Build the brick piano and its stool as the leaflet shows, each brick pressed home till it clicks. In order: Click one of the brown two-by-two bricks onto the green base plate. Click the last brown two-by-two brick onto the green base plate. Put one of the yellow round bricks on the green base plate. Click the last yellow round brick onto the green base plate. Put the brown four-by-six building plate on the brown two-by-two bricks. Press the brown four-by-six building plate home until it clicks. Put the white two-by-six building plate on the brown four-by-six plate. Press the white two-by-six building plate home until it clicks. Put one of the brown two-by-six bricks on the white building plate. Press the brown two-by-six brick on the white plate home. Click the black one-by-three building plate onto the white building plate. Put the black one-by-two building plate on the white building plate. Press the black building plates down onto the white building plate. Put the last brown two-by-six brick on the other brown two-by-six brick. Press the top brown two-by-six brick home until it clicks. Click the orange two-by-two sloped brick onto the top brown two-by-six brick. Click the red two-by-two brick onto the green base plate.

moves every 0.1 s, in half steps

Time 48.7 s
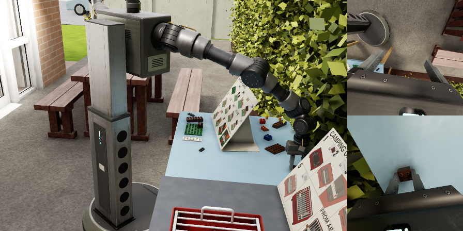C523 R642697565500600500401500511031e588592583 L440603786500600500517500599110e379528789

hold
hold
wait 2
R497470499
R488442500
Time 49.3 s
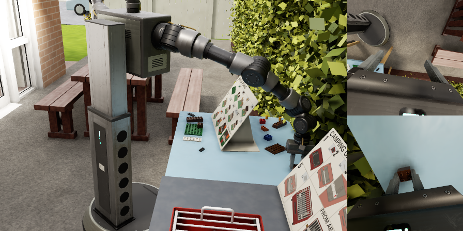C523 R642694565500600500401500511031e588590582 L440603786500600500517500599110e379528789

R455440498
R418460501
R393480501
R384492502
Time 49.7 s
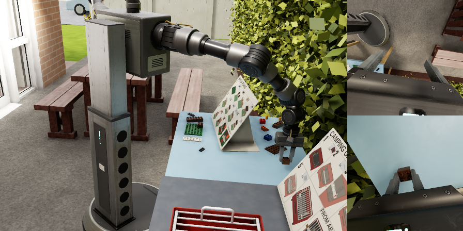C523 R626686565501600500401501511031e582575563 L440603786500600500517500599110e379528789

R379498502
R377498503
R377498503
R376498502
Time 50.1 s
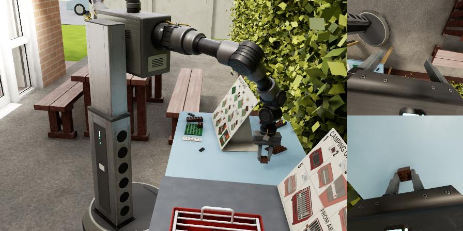C523 R602686566501600500401501511031e569569548 L440603786500600500517500599110e379528789

R376500502
R376500501
R379500507
R380498516
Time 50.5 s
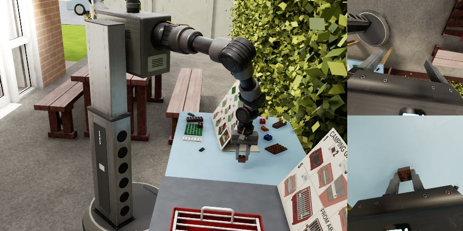C523 R578686567500600500401500511031e559564540 L440603786500600500517500599110e379528789

R385498533
R392498548e509490508
R406498570e541502532
R420498585501502502500e557522543
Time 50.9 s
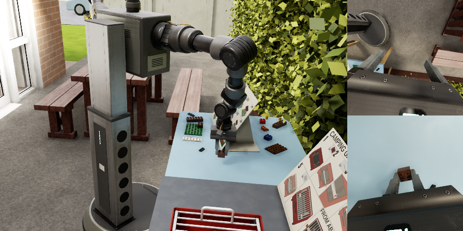C523 R558685577500600500401500511031e561563540 L439603786500600500517500599110e379528789

R439500604
R455500611
R469498619
R478500619
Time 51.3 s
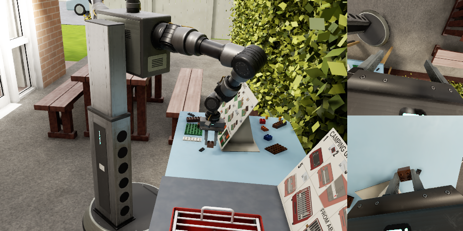C523 R549685599500600500401500512030e574573553 L440603786500600500517500599110e379528789

R483500620
R485498619e581570654
R484498622e577560684
R484498622
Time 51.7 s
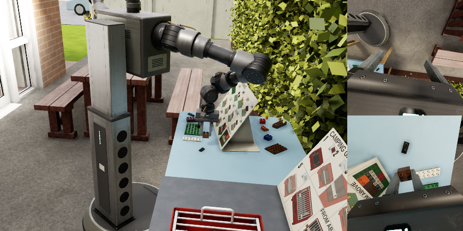C523 R546685623500600501401500511030e589587581 L440603786500600500517500599110e379528789

R484500617
R483498616
R485500603
R487502590
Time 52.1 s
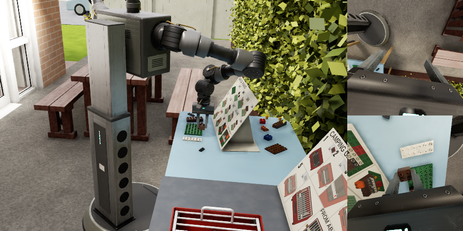C523 R543685645500600500401500511030e595593617 L440603786500600500517500599110e379528789

R490514568
R493526548
R496538525
R499540510
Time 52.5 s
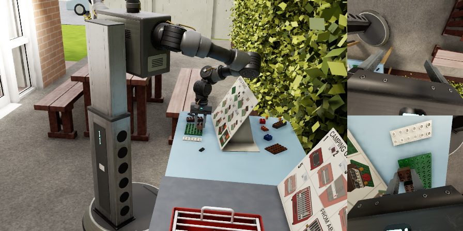C523 R541691654500600500401500512030e593596628 L440603786500600500517500599110e379528789

R498528501
hold
hold
hold
hold
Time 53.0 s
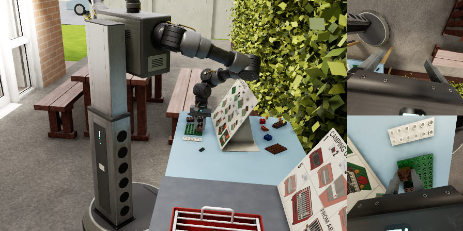C523 R541693654500600500401500512030e592599627 L440603786500600500517500599110e379528789

R502500499
hold
hold
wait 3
R498502501500502500500
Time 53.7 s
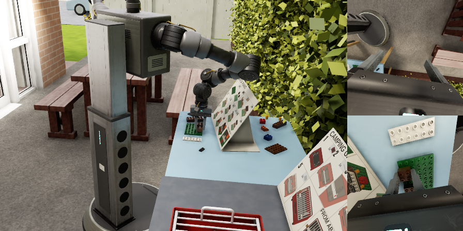C523 R541693654500600500401500512030e592599627 L440603786500600500517500599110e379528789

R498504501
hold
R500504500
R500504500
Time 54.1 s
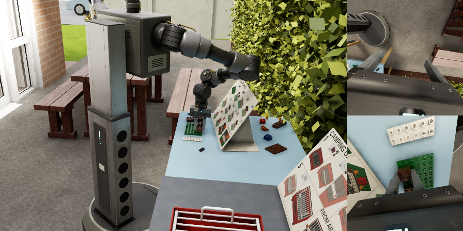C523 R541694654500600500401500512030e592599627 L440603786500600500517500599110e379528789

R500506500
R500506500
R500508500
R500512500
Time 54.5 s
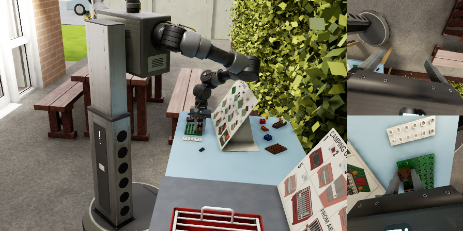C523 R541695654500600500401500512030e592600627 L440603786500600500517500599110e379528789

R500516500
hold
hold
R500506500
R500502500e500496507
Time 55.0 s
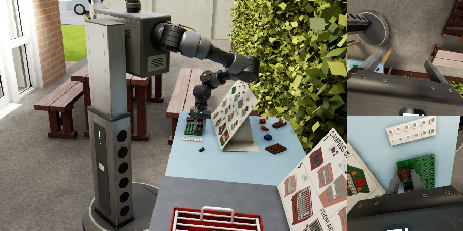C523 R541695654500600500401500512030e591600627 L439603786500600500517500599110e379528789

R500500500
hold
hold
hold
hold
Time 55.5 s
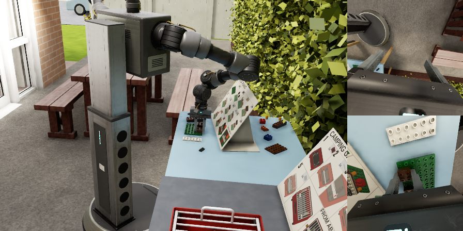C523 R541695654500600500401500512030e592600628 L440603786500600500517500599110e379528789

R500500500500500500510
hold
hold
hold
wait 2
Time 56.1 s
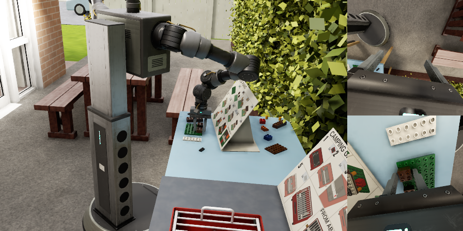C523 R541695654500600500401500512040e592600628 L440603786500600500517500599110e379528789

R500472500 L500516500500500500484e500498500
R503444501 L500532500500500500473e503498501
R510420506500496500500 L500536500e505504504
R519414510500492500500 L498530501e503510505
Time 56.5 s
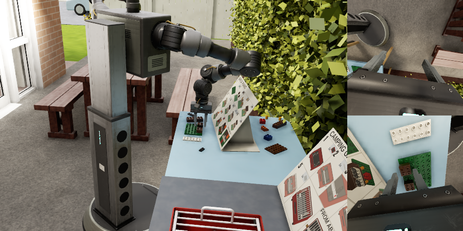C523 R542686654500600500401500512040e594593630 L440608786500600500517500599090e380528790

R532406516500488500500 L500518500
R543404519499484498500
R550400522499482498500e518388492
R550402522498482501500e511382487 Le500500500
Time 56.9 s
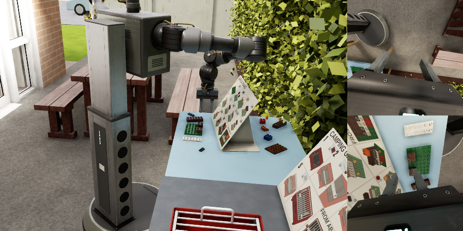C523 R550667658500600501400500502040e597575629 L440610786500600500517500599083e380529790

R549400525498480501500e504388479
R546400524500478500500e501402465
R542400522500480500500e495400466
R543398519500482500500e485396469
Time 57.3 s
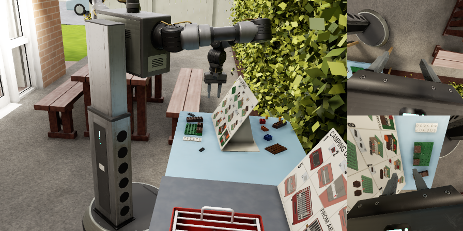C523 R559647663500600501401500488040e598553623 L440610786500600500517500599083e380529790

R540396518499484498500e483404470
R539398519500484500500e481424467
R531410517498486501500e482434473
R523432512498490501500e480436481
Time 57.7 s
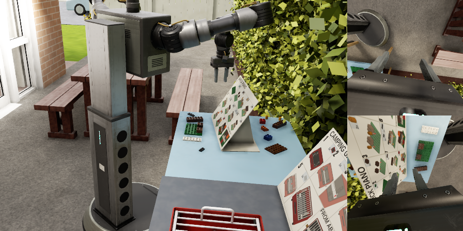C523 R566627666500600501403500477040e594537616 L440610786500600500517500599083e380529790

R513460506500494500500e483456494
hold
hold
hold
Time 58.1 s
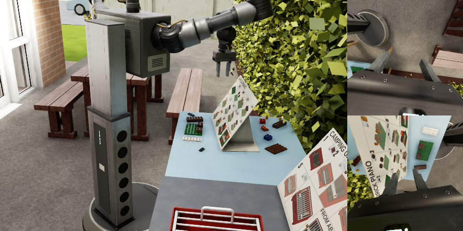C523 R568622667500600500403500474040e592531615 L440610786500600500517500599083e380529790

hold
hold
B500500498
B500500491
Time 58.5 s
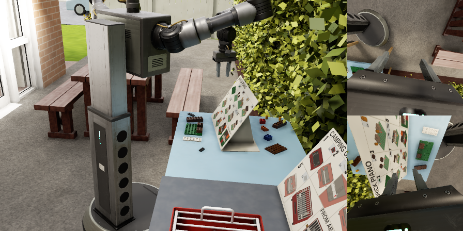C523 R568622667500600500403500475040e592531615 L440610786500600500517500598083e380529790

B500500482
B500500471
R502500496500500500500 B500500463
R502500496 L503498498 B500500453
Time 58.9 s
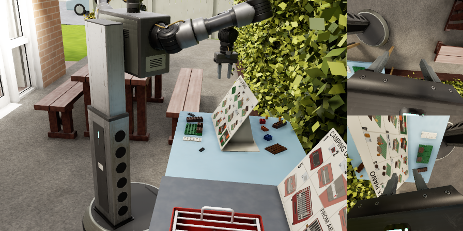C523 R569622657500600500402500482040e589531604 L451610786500600500525500597083e391529795

B500500446
R500500497 B500500438
L502500499 B500500434
B500500429
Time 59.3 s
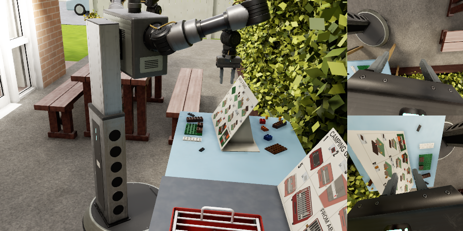C523 R568622635500600500400500500040e579531579 L475610783500600500542500591083e418529802

B499500423
B499500421
B500500419
B500500419
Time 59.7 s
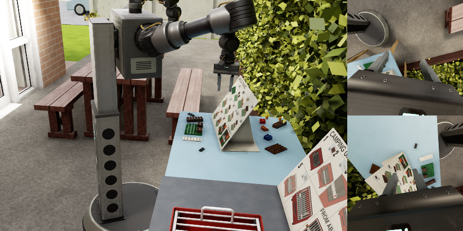C523 R561622606500600500403500523040e558531550 L505610772500600500562500579083e455529804

R500500500 B500500418
B499500422
B499500424
B500500427
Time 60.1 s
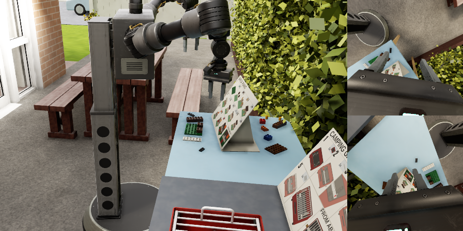C523 R548622580500600500411500546040e531531526 L533610755500600500579500562083e491529798

B500500433
B500500439
B500500448
B500500455
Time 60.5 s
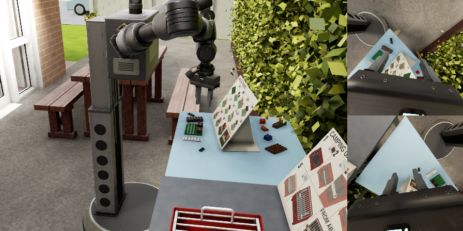C523 R533622562500600500421500561040e507531512 L551610736500600500589500546083e518529786

B499500464
R500498502 B499500472
L498500502 B500500482
R502500504 L498500504
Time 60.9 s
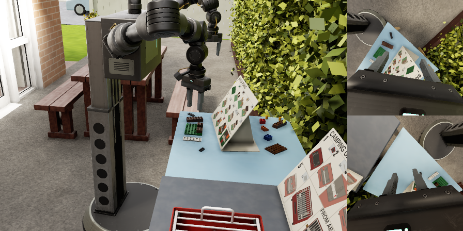C523 R525622555500600500427500568040e494531507 L558610727500600500593500538083e529529780

B507500499
B521500501
B536500502
B544500503
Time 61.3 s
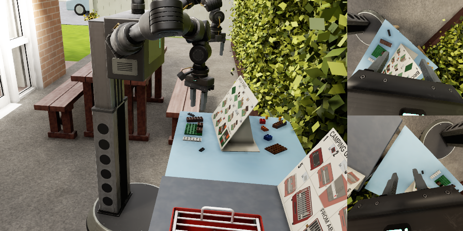C523 R531622554501600500427501569040e502531505 L564609725501600500593500537083e538529778

R514506495 B542500503
B533500502
B516500502
B503500496
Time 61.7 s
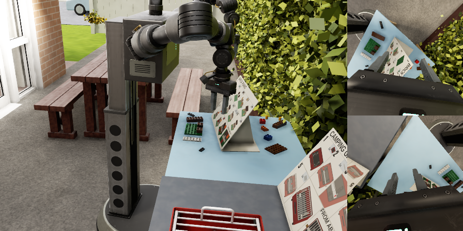C523 R549623550499600500427499568040e516531502 L581611722499600500592501538083e550529775

B499500484
B499500470
R502504494 L506500494 B500500459
B500500450
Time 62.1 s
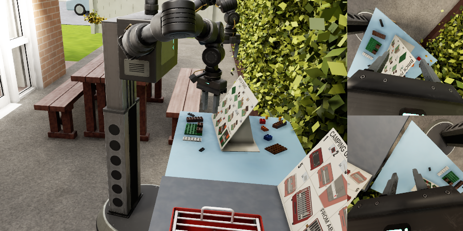C523 R538622545501600500432501573040e505531499 L583609715500600500595500531083e559529769

L508502494 B500500441
R494498500 B500500434
B500500429
B499500424
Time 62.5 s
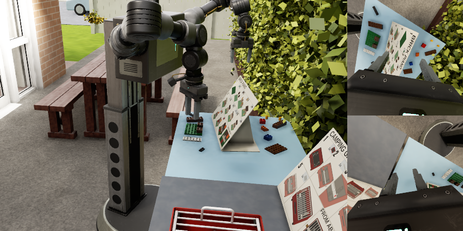C523 R518622533500600500447500585040e476531494 L595610690500600500599500512083e582529748

R502500498 B499500422
B500500420
B501500421
B500500425
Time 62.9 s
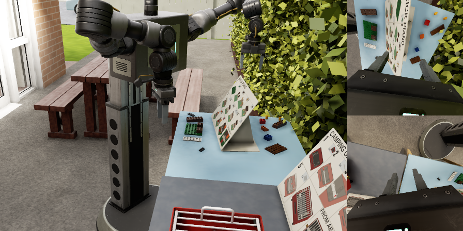C523 R491622523500600500468500595040e441531496 L602610659500600500599500489083e602529719

B499500429
B500500437
B500500443
R503500500 B500500453
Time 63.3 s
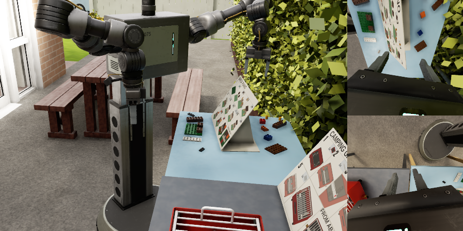C523 R466622521500600500488500599040e412531504 L602610632500600500595500470083e614529690

B500500464
L500500503 B500500475
R501500502 B500500487
R504500502 L501500504
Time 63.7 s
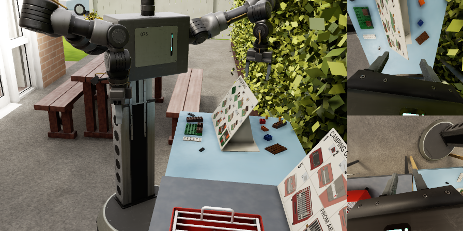C523 R456622521500600500496500600040e401531509 L600610621500600500593500462083e617529678

hold
hold
hold
hold
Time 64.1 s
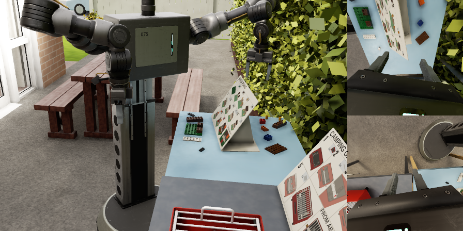C523 R457622522500600500496500600040e401531509 L601610621500600500593500462083e617529679

L497516500500484500482
L500534500500468500465
L501544501500460500500
L503544500500460500460
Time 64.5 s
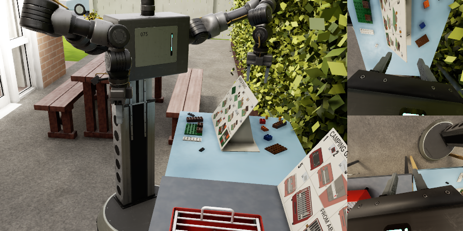C523 R457622522500600500496500600040e401531509 L601615621500600500598500478062e619532678

L500542500500460500470
L497536500500464500500
L497522500500478500500
hold
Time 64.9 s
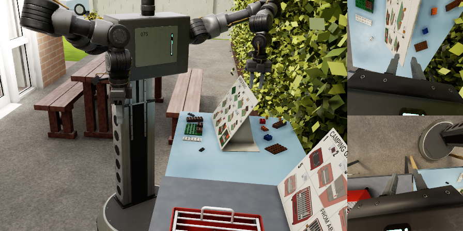C523 R457622522500600500496500600040e402531509 L601622621500600501600500501032e620536676

hold
hold
B500500503
B500500513
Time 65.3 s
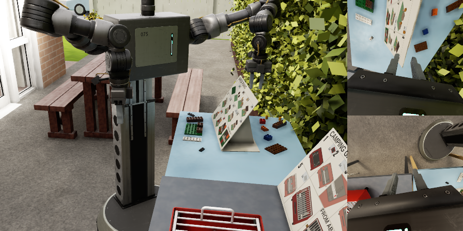C523 R458622521500600500495500600040e402531509 L601622622500600500600500502032e620536676

B500500528
R504500502 L503500503 B500500543
B500500555
R504498502 L504502505 B500500564
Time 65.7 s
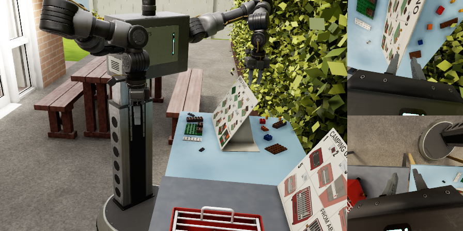C523 R475623521500600500481500598040e418531502 L603622641500600500599500516032e616536694

L501500504 B500500570
L499500503500498500500 B500500572
R500500500 B500500573
B500500571
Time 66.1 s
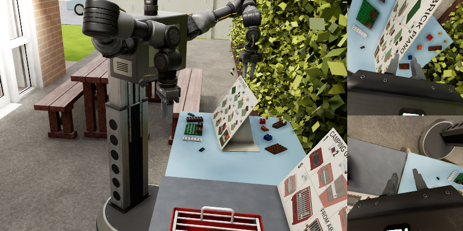C523 R502622526500600500461500592040e450531495 L600622671499600500593500538032e601536725

B500500564
B500500555
B500500542
R495500497 B500500529
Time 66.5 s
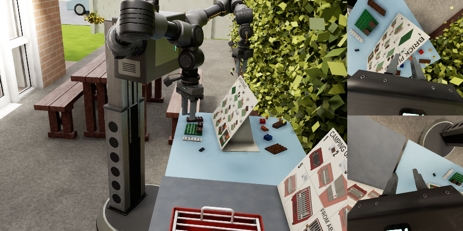C523 R519622533500600500447500585040e476531495 L595622691499600500586501551032e586536747

L499498496 B500500515
R495500497 L501498494500502500500
hold
L500500498
